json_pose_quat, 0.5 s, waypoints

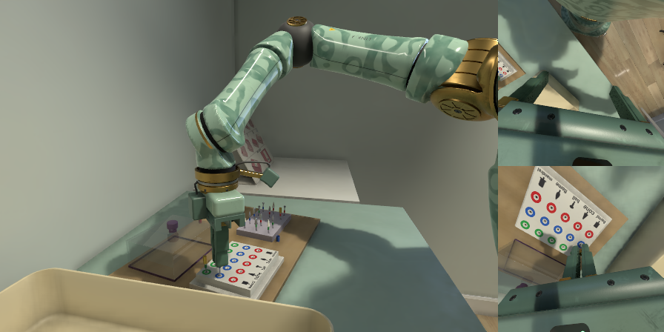R 475 -368 71, 0 0 -100, 0 100 0, 5. L 285 1 319, 0 0 -100, 0 100 0, 110. Base. Camera 611 65 335, -39 -89 -24, -92 40 0
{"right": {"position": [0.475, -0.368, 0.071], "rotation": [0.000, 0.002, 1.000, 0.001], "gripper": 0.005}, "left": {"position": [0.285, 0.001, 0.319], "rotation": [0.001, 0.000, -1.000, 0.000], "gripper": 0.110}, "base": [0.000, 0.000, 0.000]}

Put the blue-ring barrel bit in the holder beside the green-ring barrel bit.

{"right": {"position": [0.476, -0.368, 0.064], "rotation": [-0.001, 0.000, 1.000, 0.001], "gripper": 0.000}}
